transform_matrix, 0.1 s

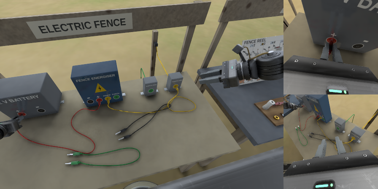R 456 -372 300, 51 64 -57, 79 -62 0, 30. L 631 536 58, 83 -1 -55, -2 -100 0, 12. Base. Camera 122 -19 681, 62 -16 -77, -25 -97 0
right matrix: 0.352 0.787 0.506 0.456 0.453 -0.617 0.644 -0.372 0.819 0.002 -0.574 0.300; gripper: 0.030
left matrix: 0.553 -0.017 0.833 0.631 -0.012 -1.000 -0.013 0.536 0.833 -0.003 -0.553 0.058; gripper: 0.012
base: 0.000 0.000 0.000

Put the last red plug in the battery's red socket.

right matrix: 0.354 0.787 0.505 0.457 0.453 -0.617 0.644 -0.372 0.818 0.001 -0.575 0.299
left matrix: 0.546 -0.016 0.838 0.650 -0.010 -1.000 -0.013 0.535 0.838 -0.001 -0.546 0.058; gripper: 0.000
